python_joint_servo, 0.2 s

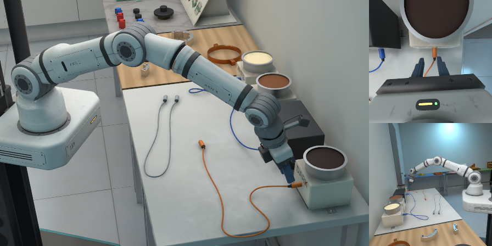R joints 10 59 54 17 53 -51, 832 -89 78, 29 18 -94, 53 -85 0, 33. Torso joints 516. Base. Camera 991 -1408 1074, -27 80 -54, 95 30 -3
arm.servo_j([0.179, 1.032, 0.940, 0.288, 0.926, -0.885])
arm.gripper.move(0.033)
torso.move(0.516)
base.move(0.000, 0.000, 0.000)

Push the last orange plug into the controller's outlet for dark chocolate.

arm.servo_j([0.177, 0.926, 1.129, 0.362, 0.918, -1.178])
